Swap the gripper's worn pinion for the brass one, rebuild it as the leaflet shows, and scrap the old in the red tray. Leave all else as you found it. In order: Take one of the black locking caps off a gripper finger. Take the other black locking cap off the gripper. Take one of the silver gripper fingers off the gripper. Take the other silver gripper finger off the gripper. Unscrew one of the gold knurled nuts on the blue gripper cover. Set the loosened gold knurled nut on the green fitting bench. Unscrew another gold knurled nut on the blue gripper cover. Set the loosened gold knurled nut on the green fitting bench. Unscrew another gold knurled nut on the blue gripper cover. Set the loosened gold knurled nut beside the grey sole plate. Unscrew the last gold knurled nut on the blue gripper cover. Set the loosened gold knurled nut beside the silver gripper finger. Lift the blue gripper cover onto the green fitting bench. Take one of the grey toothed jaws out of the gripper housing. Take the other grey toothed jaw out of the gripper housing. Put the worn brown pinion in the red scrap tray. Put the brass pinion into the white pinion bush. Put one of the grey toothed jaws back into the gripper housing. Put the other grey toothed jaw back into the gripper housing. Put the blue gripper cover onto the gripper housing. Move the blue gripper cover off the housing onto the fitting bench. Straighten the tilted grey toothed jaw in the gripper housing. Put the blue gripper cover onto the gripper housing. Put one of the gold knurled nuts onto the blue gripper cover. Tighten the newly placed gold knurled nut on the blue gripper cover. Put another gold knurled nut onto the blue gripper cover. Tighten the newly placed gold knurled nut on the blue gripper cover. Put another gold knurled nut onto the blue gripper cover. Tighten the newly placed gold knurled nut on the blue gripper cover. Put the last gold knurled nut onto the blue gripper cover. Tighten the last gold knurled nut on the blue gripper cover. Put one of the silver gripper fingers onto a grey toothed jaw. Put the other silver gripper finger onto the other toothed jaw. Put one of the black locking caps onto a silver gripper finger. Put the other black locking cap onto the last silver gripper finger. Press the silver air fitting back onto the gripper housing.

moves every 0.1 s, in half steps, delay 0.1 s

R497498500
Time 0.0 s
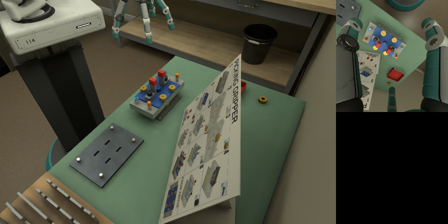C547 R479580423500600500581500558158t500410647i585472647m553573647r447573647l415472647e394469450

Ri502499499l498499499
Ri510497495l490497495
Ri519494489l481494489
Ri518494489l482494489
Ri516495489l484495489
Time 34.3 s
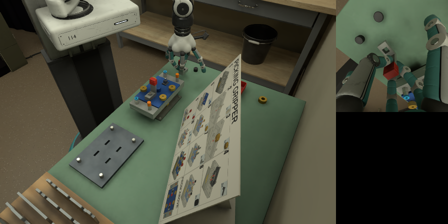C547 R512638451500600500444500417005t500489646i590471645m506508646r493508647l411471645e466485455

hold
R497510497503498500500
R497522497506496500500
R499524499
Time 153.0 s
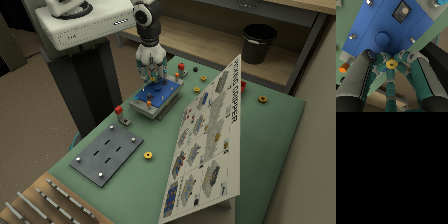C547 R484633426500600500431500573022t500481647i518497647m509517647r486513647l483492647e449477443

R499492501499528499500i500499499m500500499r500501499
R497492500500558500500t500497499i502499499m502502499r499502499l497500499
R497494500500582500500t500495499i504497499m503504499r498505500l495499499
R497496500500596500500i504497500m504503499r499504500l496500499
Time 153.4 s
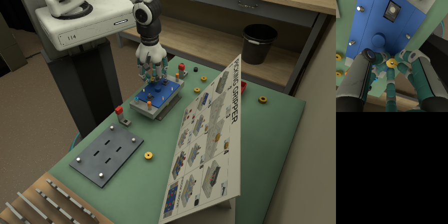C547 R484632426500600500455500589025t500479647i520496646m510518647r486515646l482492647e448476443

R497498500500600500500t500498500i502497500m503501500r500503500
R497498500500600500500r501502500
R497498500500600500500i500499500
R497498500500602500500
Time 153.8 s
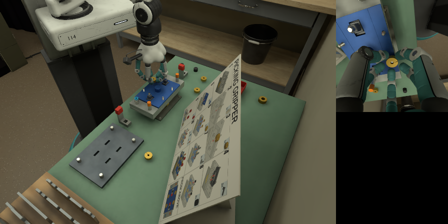C547 R484632426500600500530501596031t500476646i522493646m514520646r485518646l478492646e447476443

R497498500500602500500l499501500
R497500500500600500500
R500500500500600500500
R500498500500602500500
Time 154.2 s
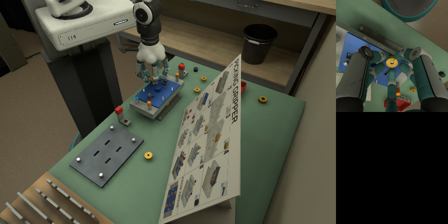C547 R484632426499600500588501547031t500476646i522493646m514519646r486519646l478493646e447476443

R497498500500602500500
R497498500499600499500
R497498500499600499500
R497498500501602499500
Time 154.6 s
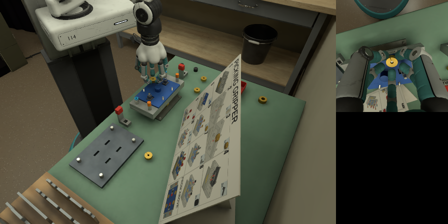C547 R484632426500600500596500471031t500476646i522493646m514519646r486519646l477493646e447476443

R497500500501602499500
R497500500500600500500
R497498500500600500500
R497498500500602500500
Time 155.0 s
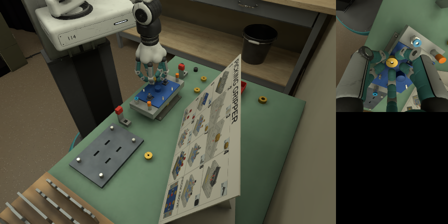C547 R484632426500600500548500412031t500476646i522493646m514519646r486519646l477493646e447476443

R497500500500602500500
R497500500500600500500
R497500500500600500500
R497502500500600500500
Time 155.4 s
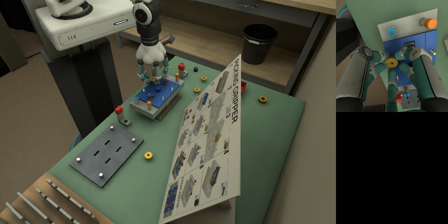C547 R484632426500600500472500404031t500476646i522493646m514519646r486519646l477493646e447476443

R497504500500598500500t500501500m499499500r501499500l501500500
R500504500500588500500t500504500i497501500m498496500r503496500l504501500
R500502500499572499500i497501500
R497500500499540499500t500504500m497496500r503496500l504501500
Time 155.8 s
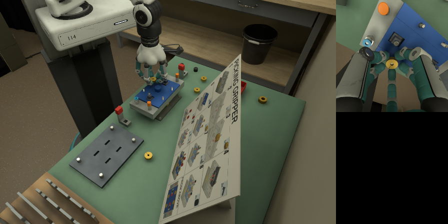C547 R485633426500600500416500445027t500479646i521493646m513518646r487517647l479493646e448477443

R496498502500512500500t500504500i497501500m497496500r503496500l504501500
Rt500504500i497501501m497496500r502498500l504501500
Rt500499500i497501501m500500499r500500499l504501500
Ri498501500m500501499r500500499l499500500
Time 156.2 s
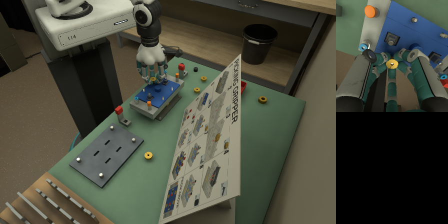C547 R484633426500600500411500455022t500481647i518494647m512515648r489515648l482494647e449477443

Rt500507497i493503496m493491495r506491495l508503496
R497500500t500514493i485505490m488484490r511484490l516505490
Rt500515492i482506488m486482488r513482488l520506488
R497500500t500511494i486505491m489486490r511486491l516505491
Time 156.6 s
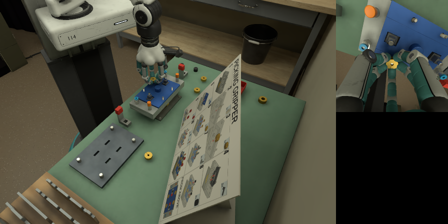C547 R484633426500600500411500455019t500482646i517494646m511514647r490514646l483495646e449477443

Rt500511494
Rt500512494i486505492m488486490r511486490
Ri485505491m487485489r512484489l517505490
R497500500500484500500t500513493i484505490l518505489
R497500500500456500500i484506490m487484488r513484488
R499500501500430500500t500515492i483506489m486483487r514483487l519506488
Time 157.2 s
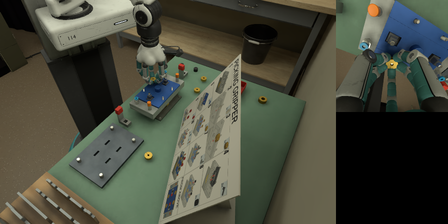C547 R484633426500600500413500450019t500482646i516494646m511514646r489514646l483495646e449477443

R497500500501410499500t500516491i481506488m485481486r515482486l521507487
R497498500501402499500
R497498500500400500500r516482485
R497500500500398500500
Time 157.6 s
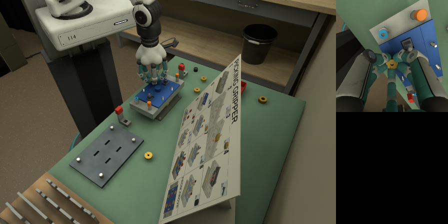C547 R484633426500600500469500405018t500483646i516495646m511514647r489513646l484495646e449477442

R497500500500398500500
R497498500500400500500
R499498501501400499500
R497500500501398499500
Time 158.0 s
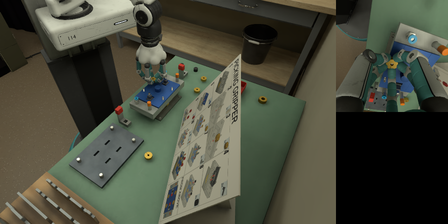C547 R484633426500600500536500407018t500483646i516494646m511513647r490514646l484495646e449477443

R497498500500398500500
R499498501500400500500
R497500500500400500500i482506489m484482485l521506487
R497498500500398500500
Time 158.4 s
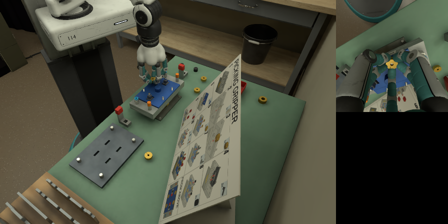C547 R484633426500600500591500459018t500483646i516494646m511513647r490514646l483495646e449477443

R497498500500398500500
R497500500500400500500
R497498500500400500500
R497498500500398500500
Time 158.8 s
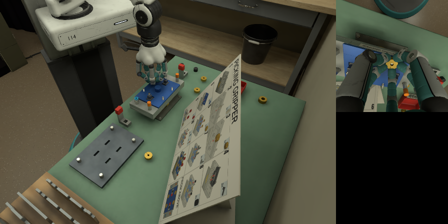C547 R484633426500600500590500544018t500483646i516494646m511513647r490514646l484495646e449477443

R497500500500398500500
R497498500500398500500
R497498500500400500500
R497498500500400500500
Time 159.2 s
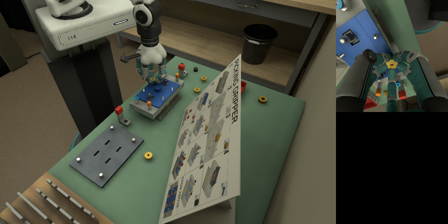C547 R484633426500600500532500595018t500483646i516494646m511513647r490514646l484495646e449477443

R497498500500398500500m483482484l521505487
R497498500500398500500
R497498500500406500500t500509495i491503495m491491493r508490493l511503494
R497498500500420500500t500501500i499500500m500499500r501500500l500501500
